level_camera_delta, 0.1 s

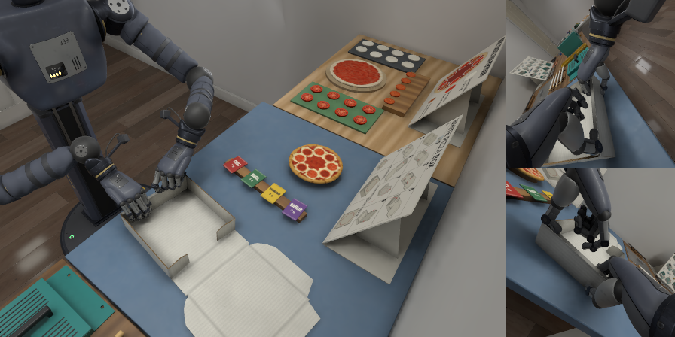R -295 803 601, 17 98 -11, 82 -20 -54, 2, tips 17 47 120, 19 65 125, 4 63 125, -12 61 122, -27 62 109. L -216 763 656, -6 99 -12, 54 13 83, 28, tips 17 -18 106, 16 -78 107, 6 -43 75, -10 -40 66, -22 -39 60. Base. Camera 821, 2 72 69, 100 -3 0

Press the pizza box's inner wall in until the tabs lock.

R502499498500500500498t504527484i501478492m501489495r501495499l500499500 L501515499499501502504t498505501i500501500m500500500r500500500l500500499
